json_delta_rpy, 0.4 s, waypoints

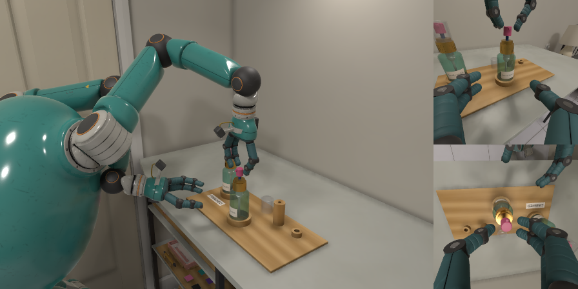R 355 -436 182, 7 10 -99, 33 94 12, 36, tips 0 -27 145, 12 28 147, -12 26 147. L 280 -342 95, 62 -75 -23, -77 -64 -1, 83, tips 0 51 146, 12 -49 146, -12 -50 146. Camera -326 -880 533, 75 57 -33, 61 -80 -1

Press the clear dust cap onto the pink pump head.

{"right": {"position": {"x": 92.7, "y": -36.8, "z": -102.2}, "rotation": {"roll": -5.3, "pitch": 4.4, "yaw": 19.8}, "grip": 0.54, "thumb": {"thumb_x": 0.0, "thumb_y": -16.1, "thumb_z": 0.4}, "index": {"index_x": 0.0, "index_y": 14.0, "index_z": 0.0}, "middle": {"middle_x": 0.0, "middle_y": 16.5, "middle_z": -0.2}}, "left": {"position": {"x": -0.1, "y": 0.0, "z": 0.0}, "thumb": {"thumb_x": 0.0, "thumb_y": 0.3, "thumb_z": 0.0}, "index": {"index_x": 0.0, "index_y": -0.4, "index_z": 0.0}, "middle": {"middle_x": 0.0, "middle_y": -0.3, "middle_z": -0.1}}}
